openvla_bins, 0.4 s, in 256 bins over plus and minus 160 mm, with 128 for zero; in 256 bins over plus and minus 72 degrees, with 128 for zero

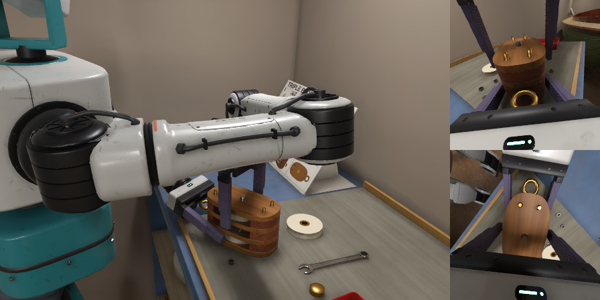R 42 143 877, -1 93 38, 60 -30 74, 124. L 18 188 912, 76 51 -40, -60 30 -74, 98. Base. Camera 552, 1 -93 -38

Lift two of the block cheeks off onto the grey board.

128 128 128 128 128 128 168 128 128 128 128 128 128 176 128 128 128
